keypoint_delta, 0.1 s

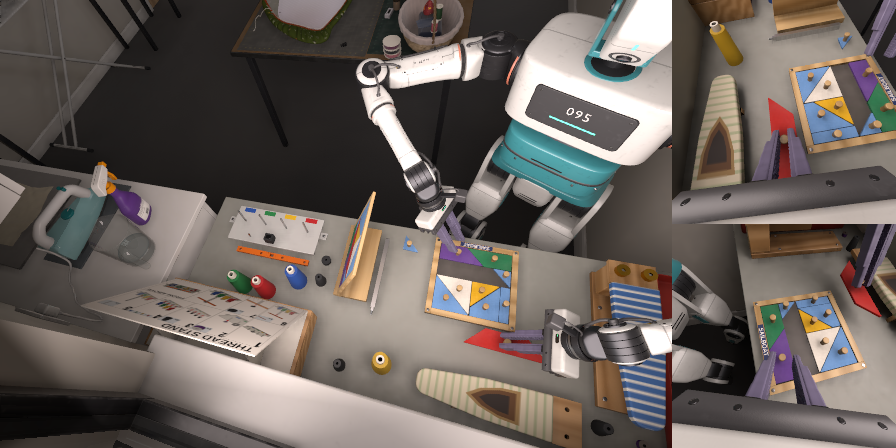R 205 937 409, 41 86 -31, -59 0 -80, 30. L 285 939 140, -49 86 16, 30 0 95, 14. Base. Camera 1013, -13 88 46, 99 14 0

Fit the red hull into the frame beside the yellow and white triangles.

R485499519492500481481500491 L493498544498500494502500507 B500500500
